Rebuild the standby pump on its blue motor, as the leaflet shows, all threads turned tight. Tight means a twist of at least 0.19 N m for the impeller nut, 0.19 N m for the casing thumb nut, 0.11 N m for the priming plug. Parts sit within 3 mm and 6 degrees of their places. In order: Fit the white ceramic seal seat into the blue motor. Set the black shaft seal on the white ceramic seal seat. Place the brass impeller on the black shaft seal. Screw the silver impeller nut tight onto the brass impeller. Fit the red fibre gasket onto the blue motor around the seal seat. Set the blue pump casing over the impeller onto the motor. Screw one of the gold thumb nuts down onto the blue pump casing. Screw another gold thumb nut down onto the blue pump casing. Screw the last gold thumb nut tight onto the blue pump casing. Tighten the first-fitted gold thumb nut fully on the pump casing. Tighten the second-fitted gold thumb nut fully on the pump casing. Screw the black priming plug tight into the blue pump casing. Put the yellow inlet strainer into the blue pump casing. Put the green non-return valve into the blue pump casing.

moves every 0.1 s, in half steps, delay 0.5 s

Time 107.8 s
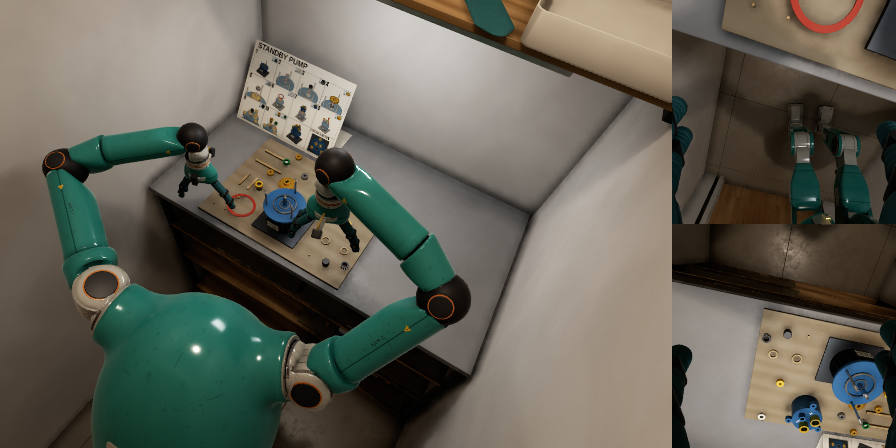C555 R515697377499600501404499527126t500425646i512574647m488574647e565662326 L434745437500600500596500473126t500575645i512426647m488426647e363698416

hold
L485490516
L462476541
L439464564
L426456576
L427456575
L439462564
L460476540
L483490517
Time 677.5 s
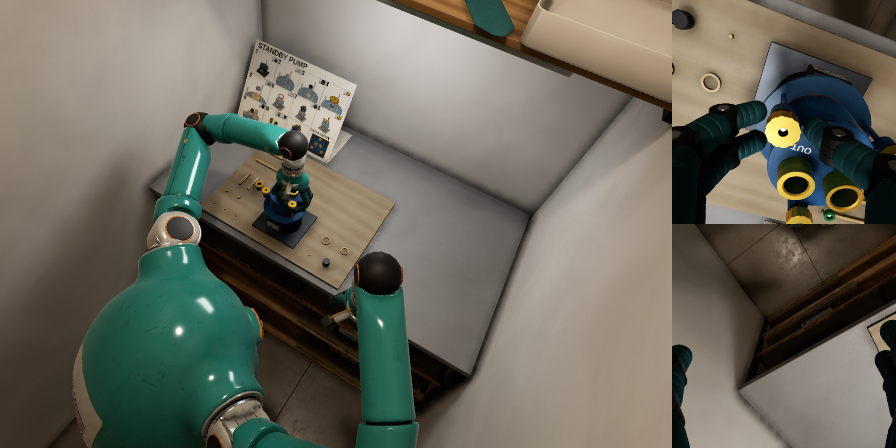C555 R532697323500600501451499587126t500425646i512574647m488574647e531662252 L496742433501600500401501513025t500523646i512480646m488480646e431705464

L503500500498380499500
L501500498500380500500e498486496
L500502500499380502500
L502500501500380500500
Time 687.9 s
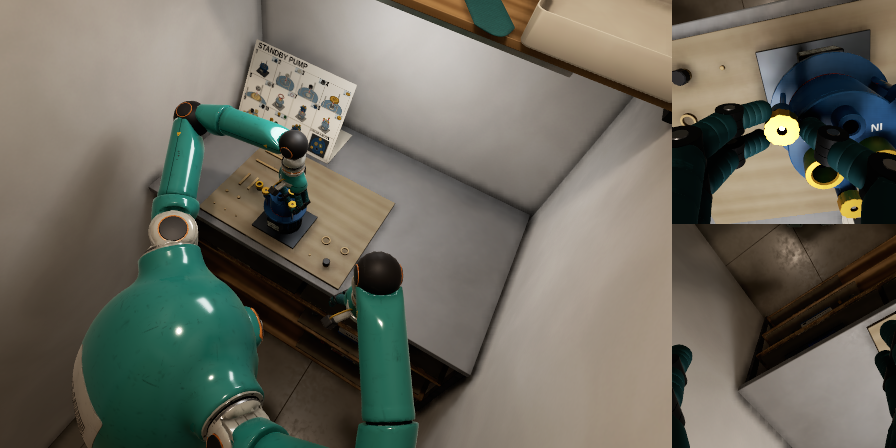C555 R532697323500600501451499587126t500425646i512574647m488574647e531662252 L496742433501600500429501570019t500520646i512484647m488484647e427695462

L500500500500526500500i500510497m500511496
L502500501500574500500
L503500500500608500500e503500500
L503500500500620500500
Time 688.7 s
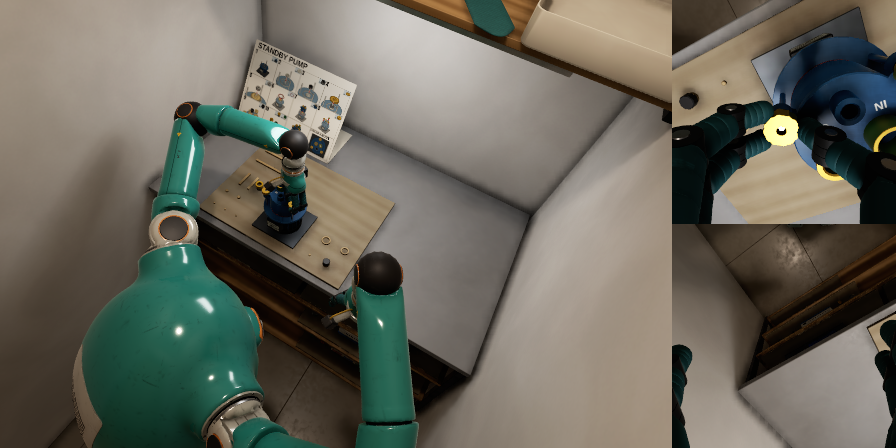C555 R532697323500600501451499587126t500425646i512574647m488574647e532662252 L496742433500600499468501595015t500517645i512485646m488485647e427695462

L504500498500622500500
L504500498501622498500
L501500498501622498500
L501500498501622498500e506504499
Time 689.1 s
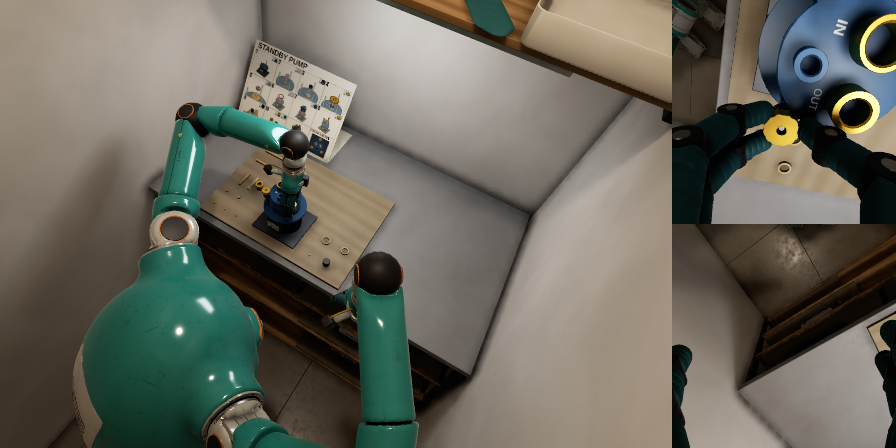C555 R532697323500600501451499587126t500425646i512574647m488574647e532662252 L496742433501600500554500584015t500517645i512485647m488485647e428697463

L501500498500622500500
L501500498500620500500
L501500498500620500500
L501500498501622498500e500502500
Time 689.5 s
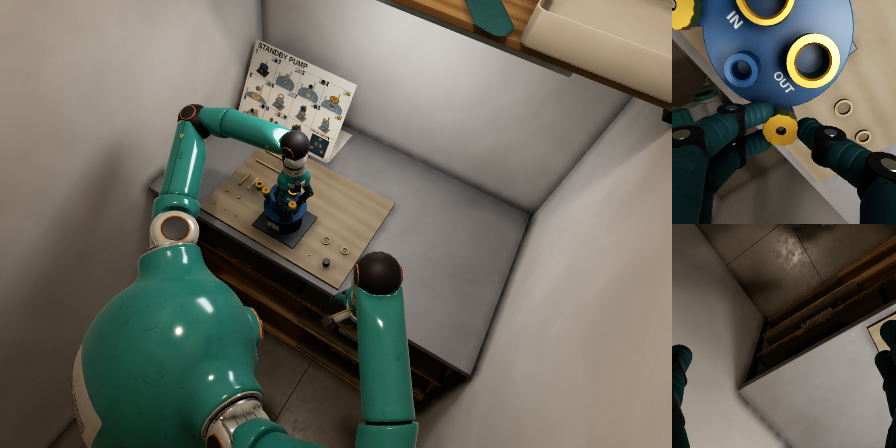C555 R532697323500600501451499587126t500425646i512574647m488574647e531662252 L496742433500600499599500511015t500517645i512485647m488484647e429699463

L501500498501622498500
L501500498500622500500
L500500500499624502500
L500500500497624500500
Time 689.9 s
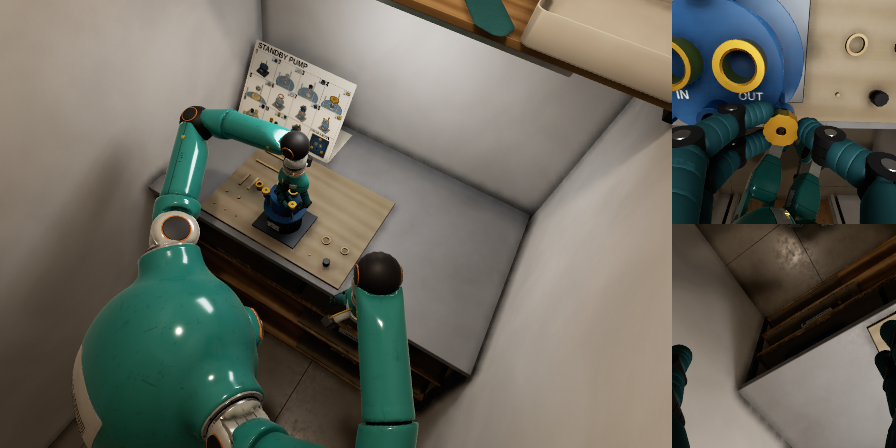C555 R532697323500600501451499587126t500425646i512574647m488574647e531662252 L496742433500600500571500429015t500517645i512485647m488484647e430700463

L500500500498622499500e500504500
L500500500500620500500
L500500500500622500500
L499500502499622502500
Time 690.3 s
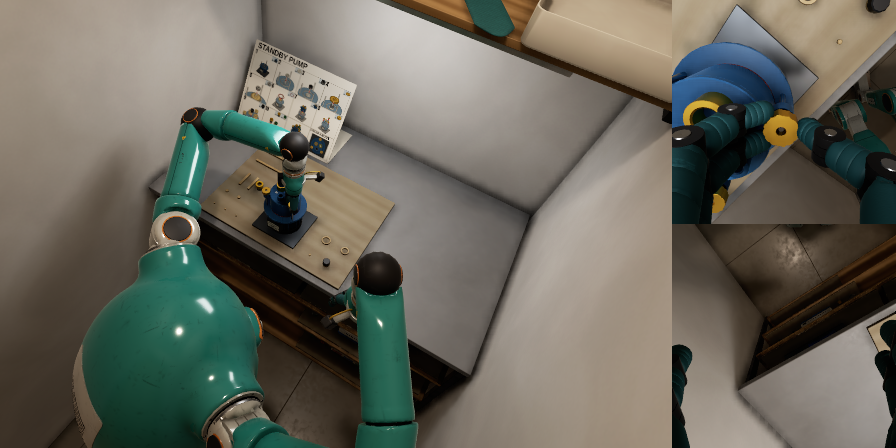C555 R532697323500600501451499587126t500425646i512574647m488574647e532662252 L496742433500600500489500401015t500517645i512485647m488484647e430702464

L499498502500622500500e502506501
L500500500500620500500
L500500500500596500500
L500500500500548500500
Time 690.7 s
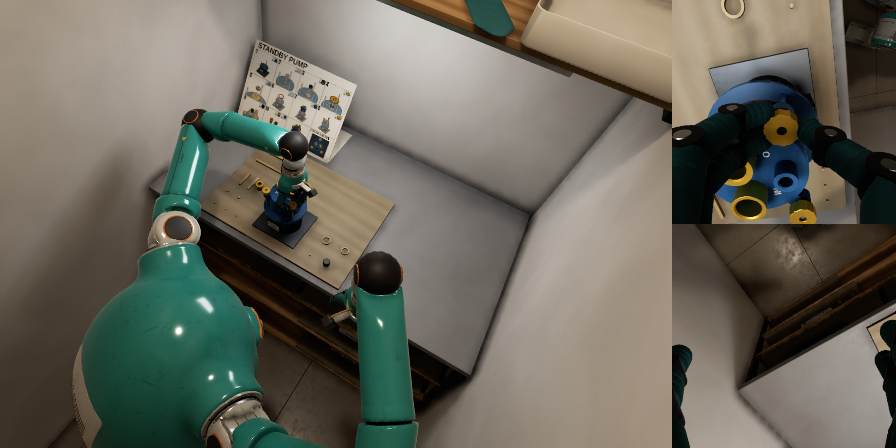C555 R532697323500600501451499587126t500425646i512574647m488574647e531662252 L496742433501600500415501447015t500517645i512485647m488485647e430703464

hold
hold
Lt500491497i500508497m500508497
Lt500497499i500503499m500503499
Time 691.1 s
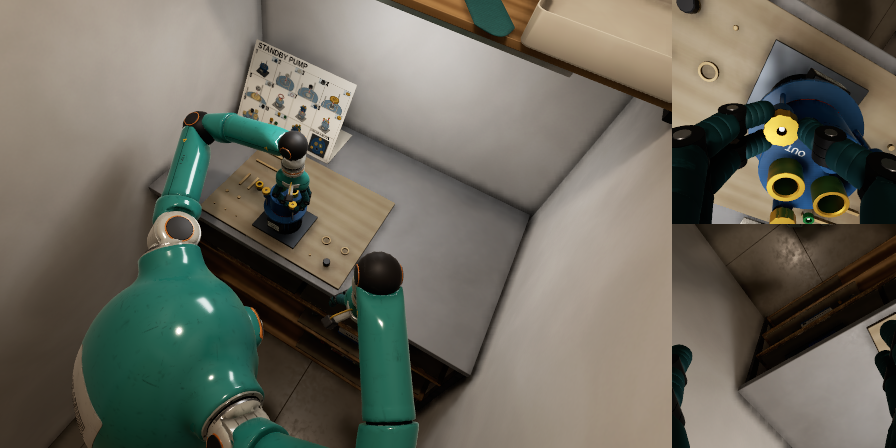C555 R532697323500600501451499587126t500425646i512574647m488574647e531662252 L496742433501600500404501526015t500517645i512485647m488485647e430705464

Lt500501500i500499500m500499500
Lt500502500i500498500m500498500
Lt500503500i500496500m500497500
Lt500504500i500496500m500496500
Lt500503500
Lt500501500i500496500m500497500
L500498500500492500500
L500496500500450500500i500498500
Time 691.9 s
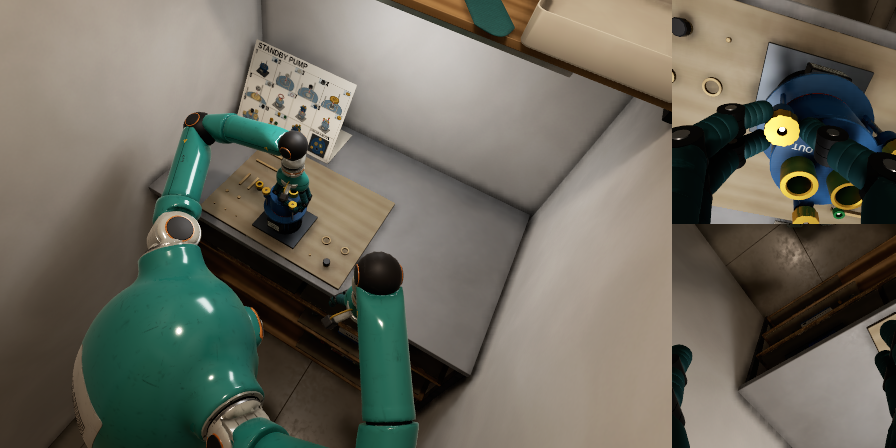C555 R532697323500600501451499587126t500425646i512574647m488574647e531662252 L496742433501600500405501531019t500519645i512484647m488483647e430705464

L500496500499406502500e500488500
L501498498499384502500
L501498498500380500500
L500500497500380500500t500501500
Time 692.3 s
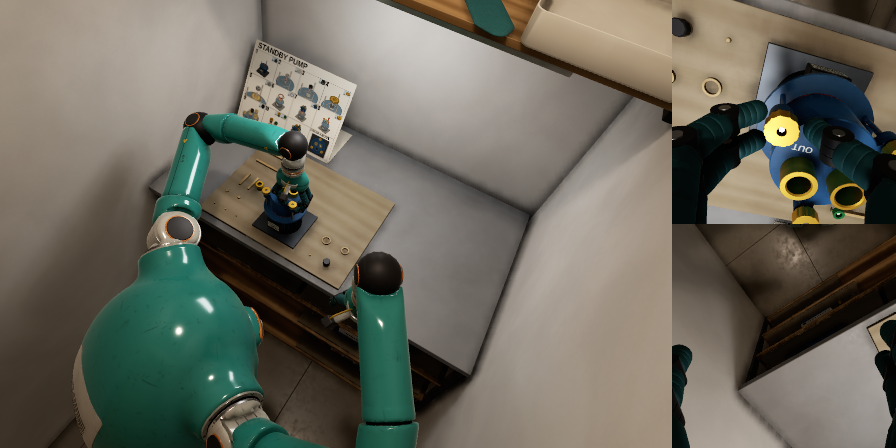C555 R532697323500600501451499587126t500425646i512574647m488574647e531662252 L495742433501600500405501531026t500522645i512479647m488479647e430705464

L501500498500378500500e495484496
L501500498500378500500
L501500498500378500500
L502502501500378500500
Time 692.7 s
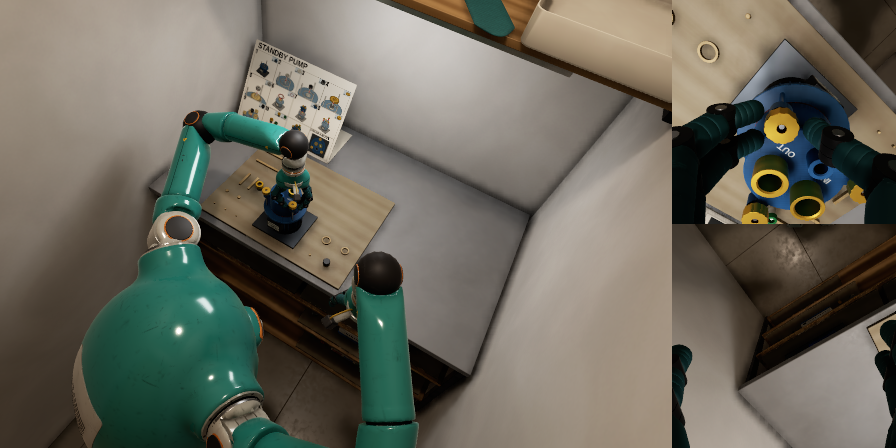C555 R532697323500600501451499587126t500425646i512574647m488574647e531662252 L496741433500600500407500464027t500522645i512478647m488478647e431703464

L503500503500378500500
L502500501500378500500
L502502501500380500500
L500502503500378500500e494488498
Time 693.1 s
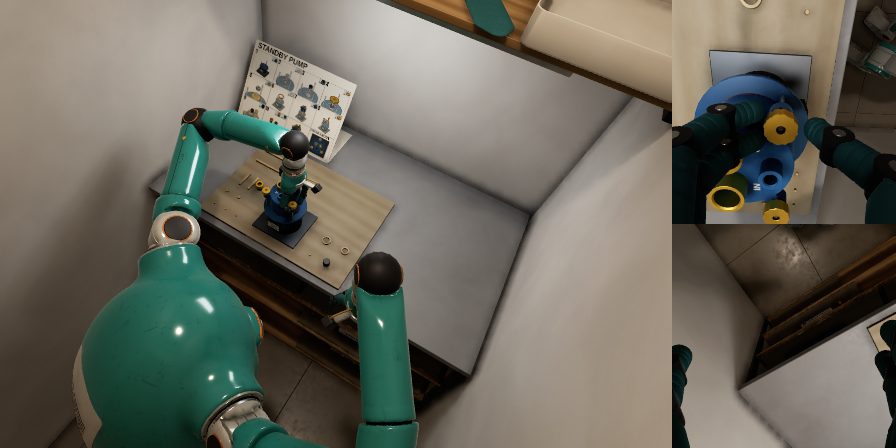C555 R532697323500600501451499587126t500425646i512574647m488574647e531662252 L496741432500600500470500405027t500523645i512478647m488480646e430701463

L500500503500378500500
L502498501500378500500
L502500501500378500500
L500500503500380500500
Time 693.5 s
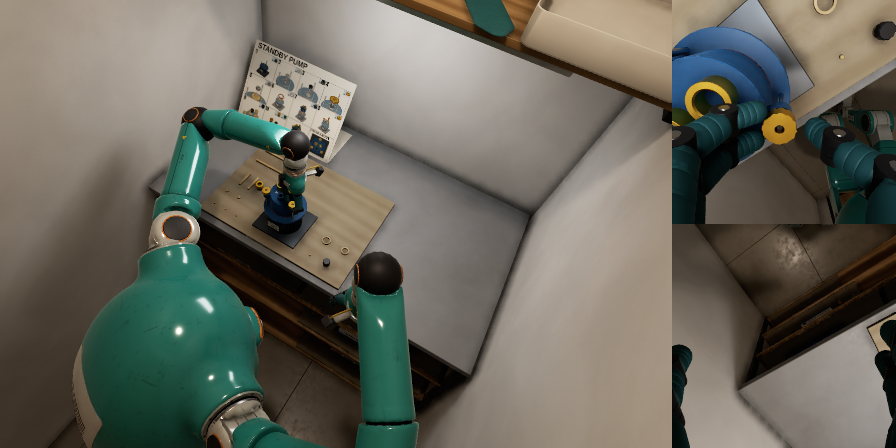C555 R532697323500600501451499587126t500425646i512574647m488574647e531662252 L496741432500600500546500411026t500523645i512481646m488479647e430700463

L499500502500380500500e494490498
L499500502500378500500
L497500500500378500500
L497500500500378500500
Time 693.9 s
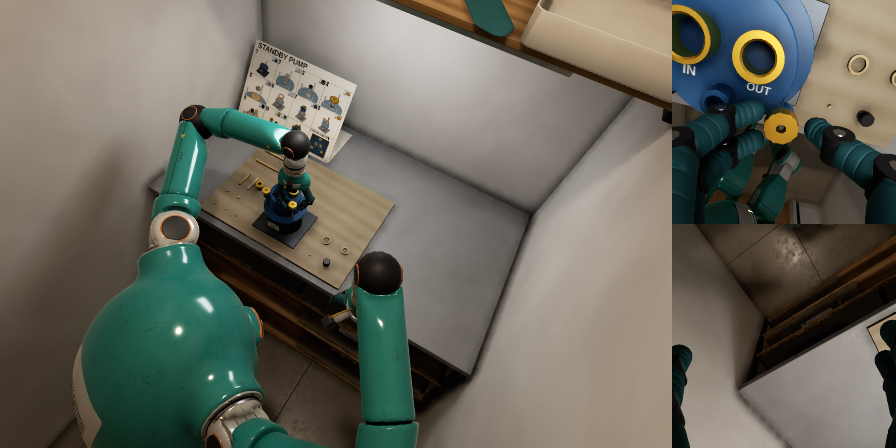C555 R532697323500600501451499587126t500425646i512574647m488574647e531662252 L497741433500600500600500492027t500523645i512478647m488479647e430698463

L499500502500378500500
L499500502500378500500e494490498
L497500500500378500500
L497502500500378500500
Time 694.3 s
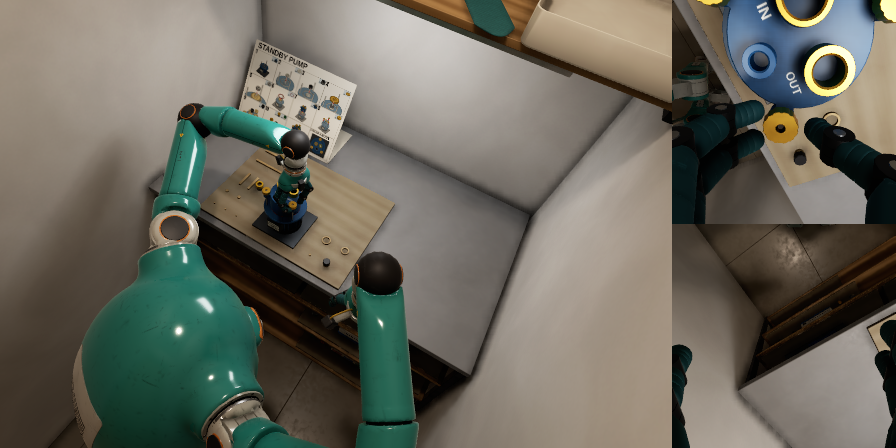C555 R532697323500600501451499587126t500425646i512574647m488574647e531662252 L496741433500600500569500573027t500523645i512478647m488479647e428697463

L498506499498388499500t500496500i500505500m500505500
L498504499498428499500
L500500500500472500500t500495500i500506500m500505500
L500500500t500495500i500506500m500506500
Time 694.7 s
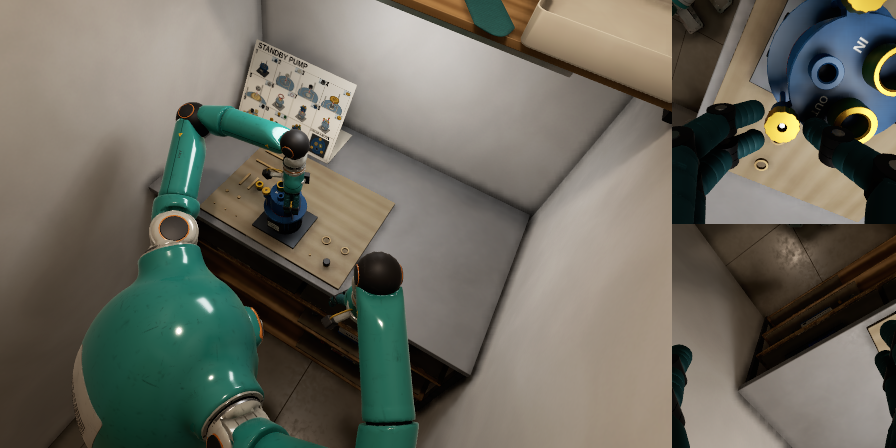C555 R532697323500600501451499587126t500425646i512574647m488574647e531662252 L496741433500600500486500599026t500522645i512478647m488479647e427695462

Lt500498500i500506500m500505500
Lt500501500i500500499m500503500
Lt500495498i500504498m500504498
Lt500489496i500507497m500507497
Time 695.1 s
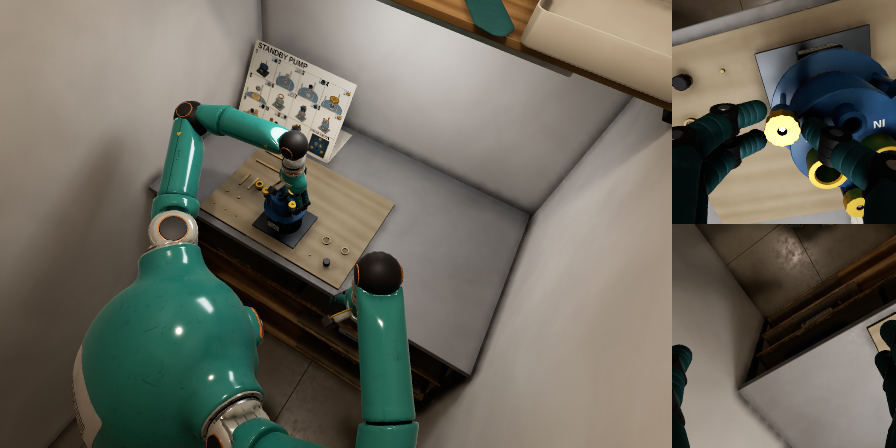C555 R532697323500600501451499587126t500425646i512574647m488574647e531662252 L496742433501600500429501570020t500519645i512482647m488482647e427695462

L499500502500508500500t500485494i500511496m500510496
L500500500500550500500t500487495
L502500501500594500500m500510496e500500500
L502500501500618500500
L503498500500620500500
L503498500500620500500
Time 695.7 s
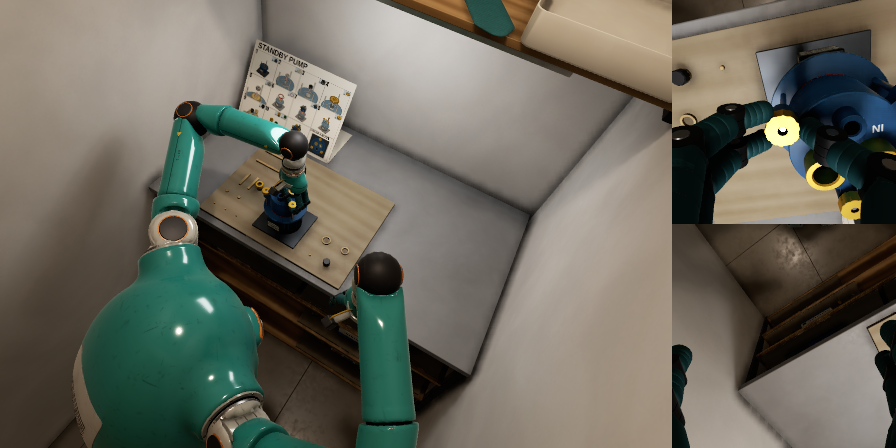C555 R532697323500600501451499587126t500425646i512574647m488574647e531662252 L496742433501600500429501570015t500518645i512485647m488485647e427695462

L503500500500622500500
L503500500501622498500e503500500
L503498500501622498500
L501498498501622498500
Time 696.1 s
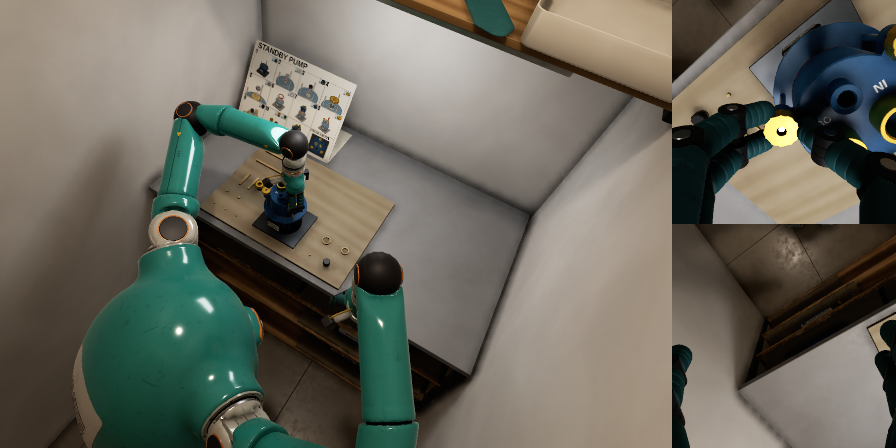C555 R532697323500600501451499587126t500425646i512574647m488574647e531662252 L496742433501600499489501599014t500516645i512486646m488486647e427696462

L503500497500622500500
L503500497502622501500
L501498498500622500500
L500498497500622500500e500500500
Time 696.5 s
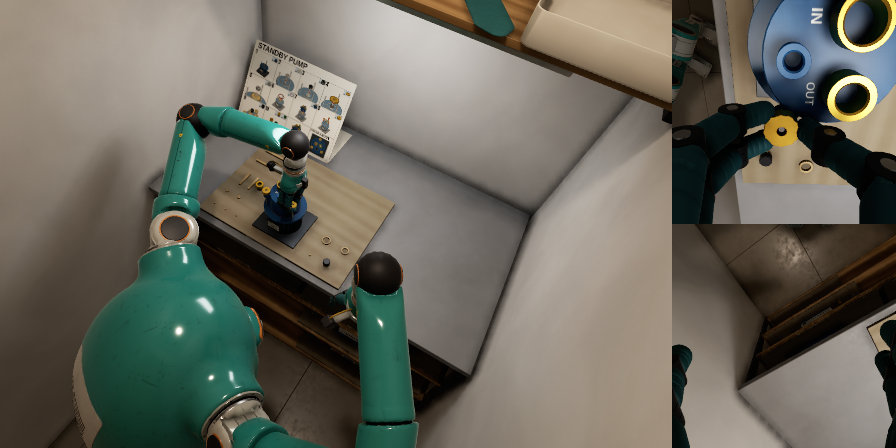C555 R532697323500600501451499587126t500425646i512574647m488574647e531662252 L496742433500600499571500571014t500516645i512485646m488486647e428697463

L500498497501622498500
L500498497501622498500
L500500497500622500500
L498500499500622500500
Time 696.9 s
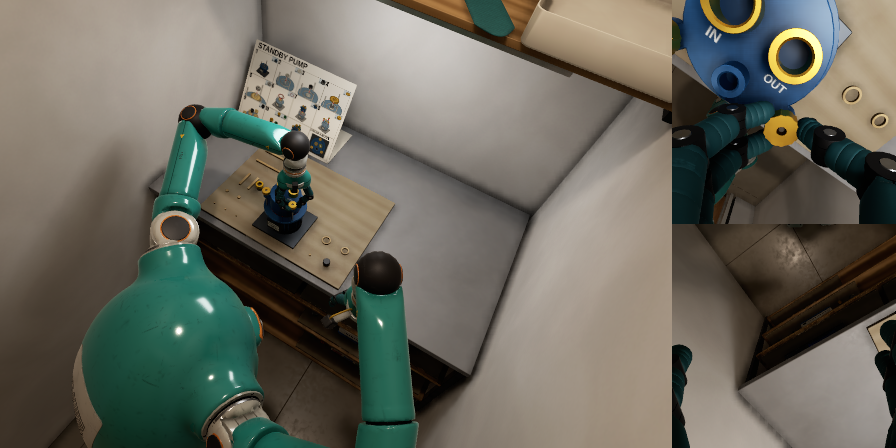C555 R532697323500600501451499587126t500425646i512574647m488574647e531662252 L496742433500600500599500488014t500516645i512485646m488486647e429699463

L500500500500622500500
L500500500499622502500e502506501
L498500499499622502500
L500500500500622500500
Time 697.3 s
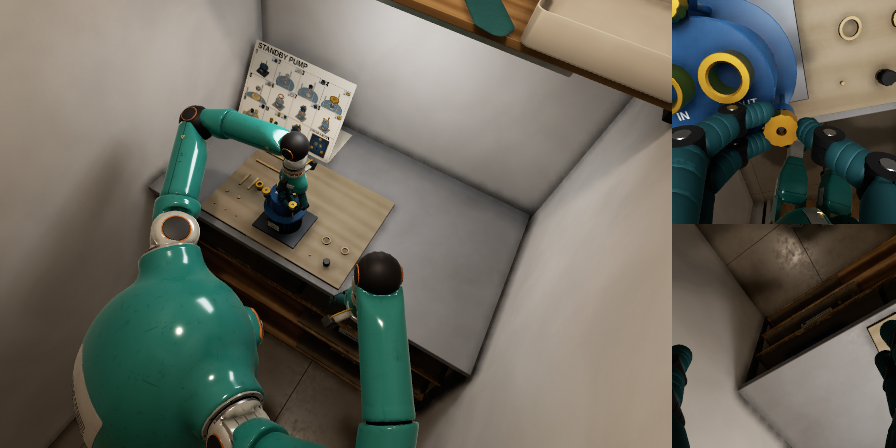C555 R532697323500600501451499587126t500425646i512574647m488574647e531662252 L496742433500600500553500415014t500516645i512486647m488486647e430700463

L499500502500622500500e499508502
L499500502499622502500
L499500502499622502500
L499500502500622500500e502506501
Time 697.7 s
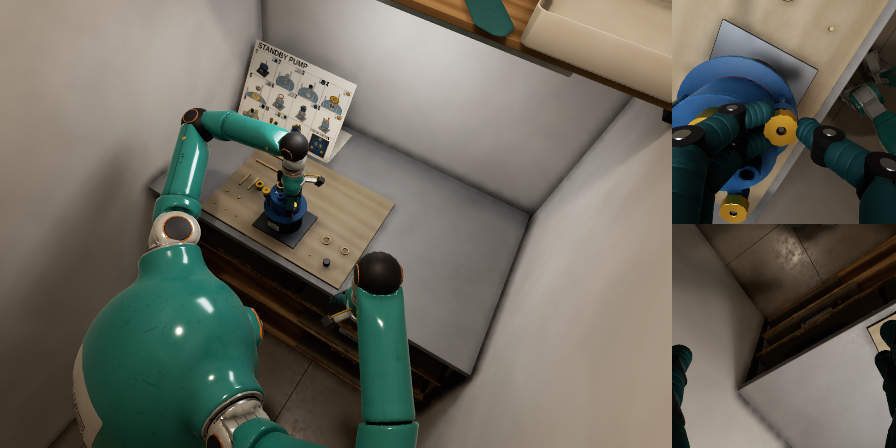C555 R532697323500600501451499587126t500425646i512574647m488574647e531662252 L496742433500600500467500406013t500516645i512485647m488486646e430702464

L500500503500612500500
L500498500500570500500
L500500500500526500500
hold
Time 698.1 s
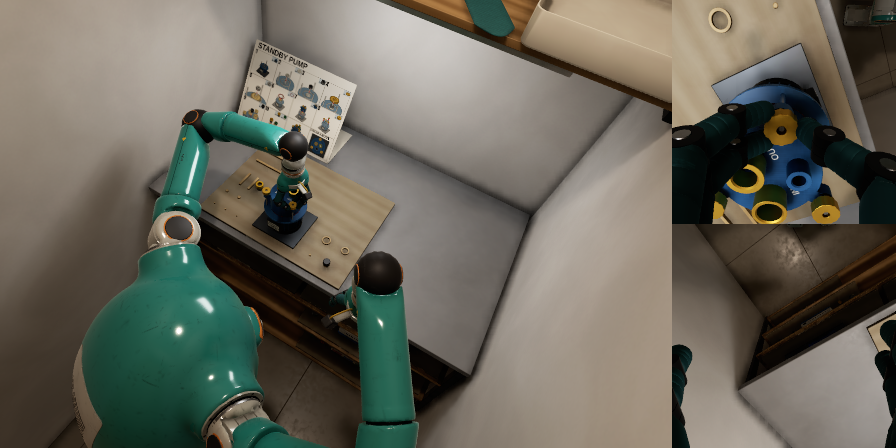C555 R532697323500600501451499587126t500425646i512574647m488574647e531662252 L496742433500600500405500467013t500516645i512485647m488486646e430704464

hold
Lt500491496i500508497m500507497
Lt500497499i500503499m500503499
Lt500501500i500499500m500499500
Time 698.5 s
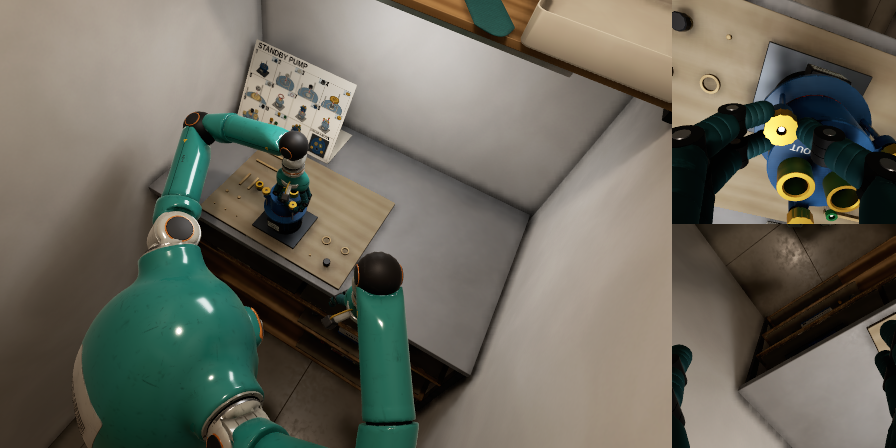C555 R532697323500600501451499587126t500425646i512574647m488574647e531662252 L496742433501600499405501531013t500516645i512485647m488486646e430705464

Lt500502500i500498500m500498500
Lt500503500i500497500m500497500
Lt500504500i500496500m500496500
Lt500504500i500495500m500494500
Lm500496500
Lt500501500i500498500
hold
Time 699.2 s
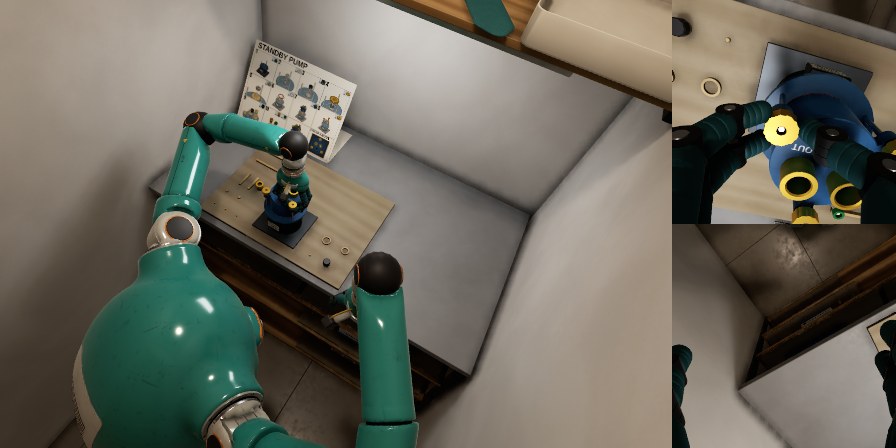C555 R532697323500600501451499587126t500425646i512574647m488574647e531662252 L496742433501600500405501531018t500519645i512483647m488483647e430705464

L500498500500492500500
L500496500500454500500
L498494499500410500500
L500496497500388500500e498488499
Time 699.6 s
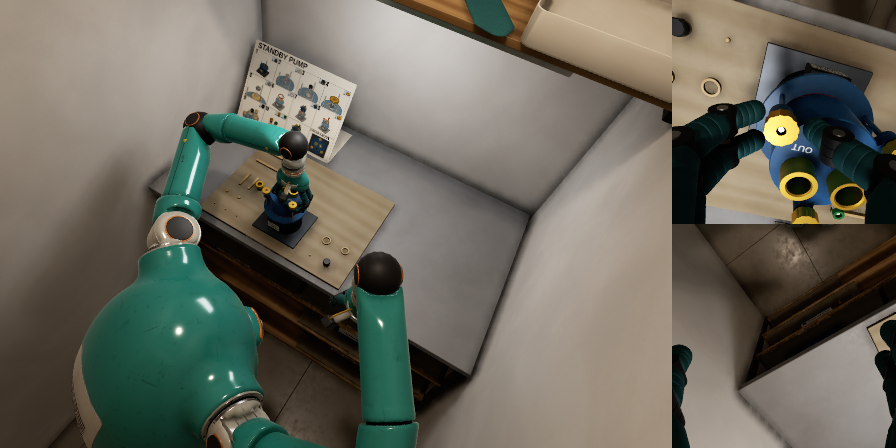C555 R532697323500600501451499587126t500425646i512574647m488574647e531662252 L496742433501600500405501531027t500522645i512479647m488479647e430705464

L501498498500384500500
L501500498500386500500
Re500504500 L501502498500384500500e497488497
L501500498498384499500
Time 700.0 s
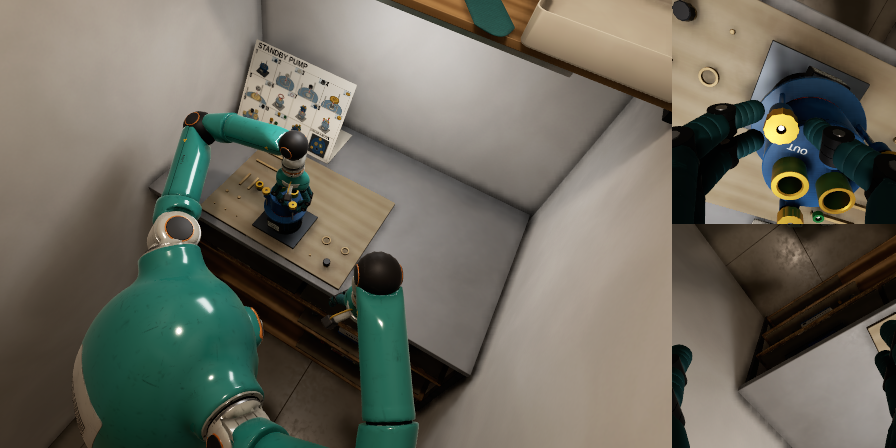C555 R532697323500600501451499587126t500425646i512574647m488574647e531662252 L495741433500600500400500499027t500522645i512479647m488478647e430704464

L501498498498384499500
L502500501500384500500
L502502501500384500500
L502500501500384500500
